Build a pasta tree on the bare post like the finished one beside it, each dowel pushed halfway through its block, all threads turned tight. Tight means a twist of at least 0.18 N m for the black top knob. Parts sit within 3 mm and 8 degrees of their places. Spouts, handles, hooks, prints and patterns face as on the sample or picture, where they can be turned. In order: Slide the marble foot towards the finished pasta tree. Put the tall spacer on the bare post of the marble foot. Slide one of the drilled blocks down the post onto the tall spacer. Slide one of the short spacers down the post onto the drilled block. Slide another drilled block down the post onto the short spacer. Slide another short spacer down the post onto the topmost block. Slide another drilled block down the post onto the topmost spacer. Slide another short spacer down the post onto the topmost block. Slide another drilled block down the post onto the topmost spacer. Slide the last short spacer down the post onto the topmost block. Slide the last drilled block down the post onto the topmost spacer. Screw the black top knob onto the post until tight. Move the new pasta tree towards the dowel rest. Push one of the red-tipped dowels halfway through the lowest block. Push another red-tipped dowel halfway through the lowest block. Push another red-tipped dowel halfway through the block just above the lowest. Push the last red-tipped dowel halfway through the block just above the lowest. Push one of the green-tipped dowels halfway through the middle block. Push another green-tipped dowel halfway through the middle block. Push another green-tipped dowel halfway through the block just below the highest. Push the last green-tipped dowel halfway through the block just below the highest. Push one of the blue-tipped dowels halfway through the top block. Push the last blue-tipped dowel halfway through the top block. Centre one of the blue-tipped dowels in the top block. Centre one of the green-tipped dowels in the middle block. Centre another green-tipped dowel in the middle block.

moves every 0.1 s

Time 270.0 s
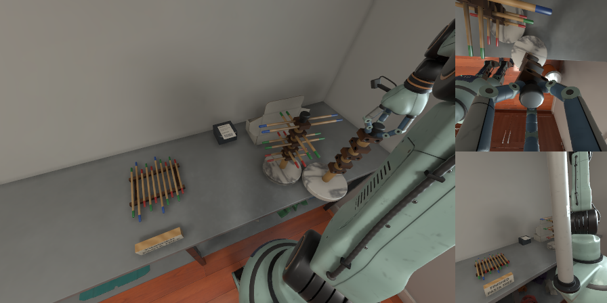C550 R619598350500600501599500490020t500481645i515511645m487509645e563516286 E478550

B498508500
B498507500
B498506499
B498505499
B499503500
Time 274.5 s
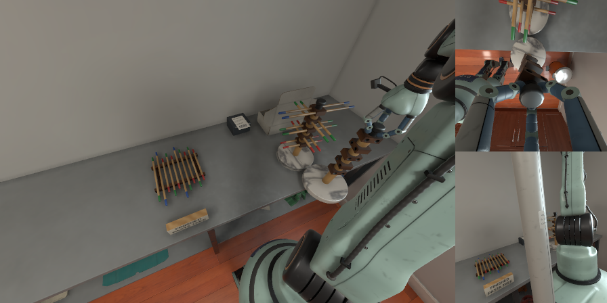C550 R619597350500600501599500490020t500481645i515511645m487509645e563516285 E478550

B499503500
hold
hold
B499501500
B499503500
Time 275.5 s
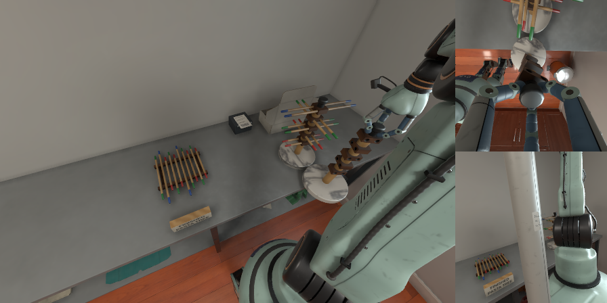C550 R618598350500600501599501490020t500481645i515511645m487509645e563516285 E478550

B497510499
B497510499
B497510499
B497509499
B497509499
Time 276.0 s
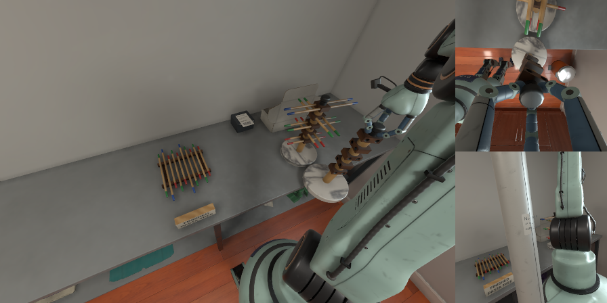C550 R619598350500600501599500490020t500481645i515511645m487509645e563516286 E478550

B497509499
B498508499
B498506500
B498505500
B499504500
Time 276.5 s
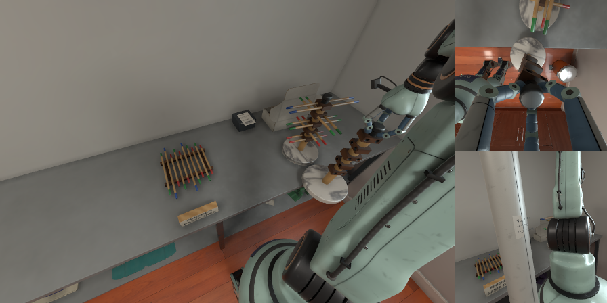C550 R618598350499600501599501490020t500481645i515511645m487509645e563516285 E478550

B499503499
hold
hold
hold
hold
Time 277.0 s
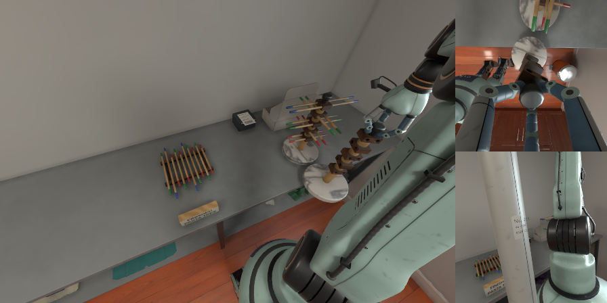C550 R619598350500600501599501490020t500481645i515511645m487509645e562516285 E478550

hold
hold
hold
hold
hold
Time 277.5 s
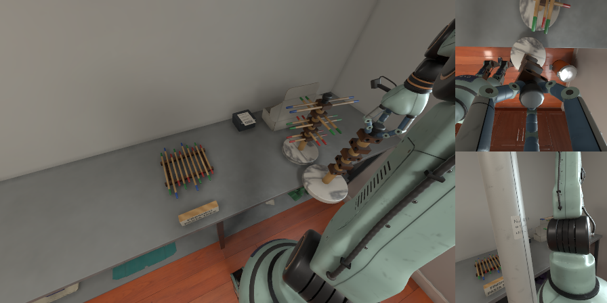C550 R619598350500600501599501490020t500481645i515511645m487509645e562516285 E478550

R494491499500498501500
R488491498500496501500
R481491498501494501500
R476491498501492501500
R472491498500491501500
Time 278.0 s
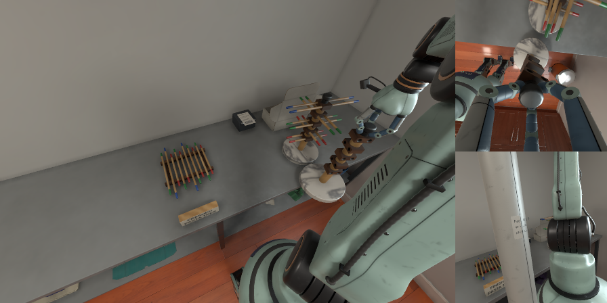C550 R610597350500600501600500500020t500480646i515511645m487509645e558514283 E478550

R470492498499490501500
R469492498500489501500
R470491499500489502500
R471491501500489501500
R471491503500488501500
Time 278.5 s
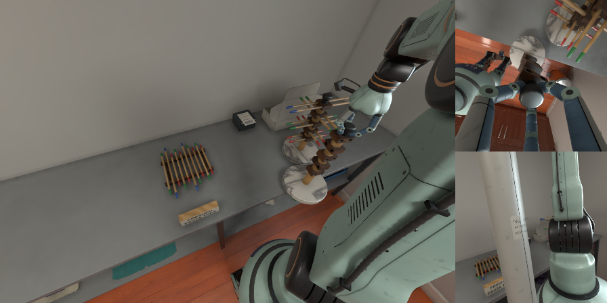C550 R594597350500600500598500521020t500481645i515511645m487509645e552512277 E478550

R472491505500488501500
R472491506500488501500
R472491507500487501500
R473491508500487501500
R474492509500487501500
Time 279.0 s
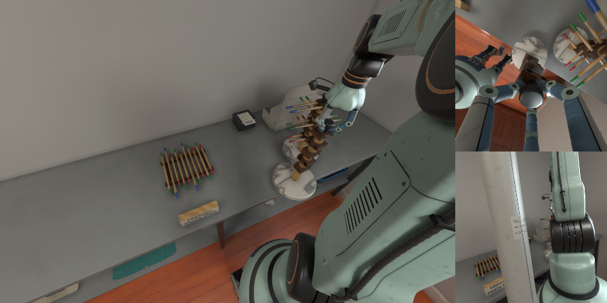C550 R579597355501600500590499544020t500480645i515511645m487509645e548512276 E478550

R476492511500488502500
R477492512500488502500
R478492513500487501500
R479491513500487501500
R479491513500487501500
